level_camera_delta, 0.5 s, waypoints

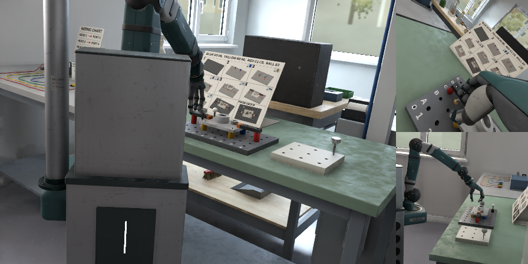R 15 331 1454, 0 100 1, 37 -1 93, 35, tips 16 20 125, 21 73 125, 4 66 123. Base. Camera 1272, 2 28 96, 100 -9 0

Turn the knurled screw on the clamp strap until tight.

R543504481499512500504t500500500i500501500m501508502 B500500500
